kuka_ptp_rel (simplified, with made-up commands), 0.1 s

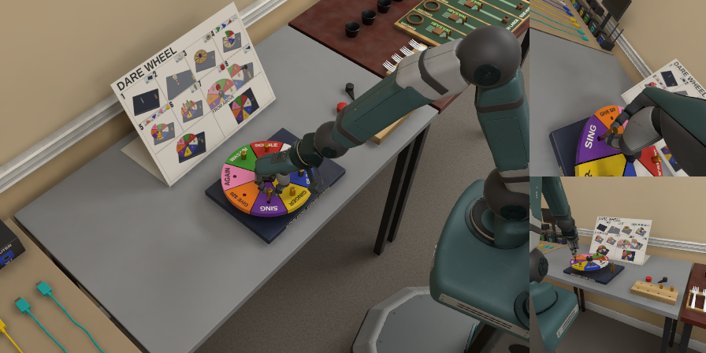R joints -12 17 128 -7 0, 545 121 114, 8 2 -100, 97 21 8, 2, tips 15 33 124, 16 57 125, 7 45 63. Torso joints 566. Base. Camera 158 861 1224, 29 -55 -78, -88 -47 -1

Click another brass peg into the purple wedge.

PTP_REL {A1 0.00, A2 0.37, A3 -0.08, A4 -0.28, A5 0.00}
GRIP(0.0)
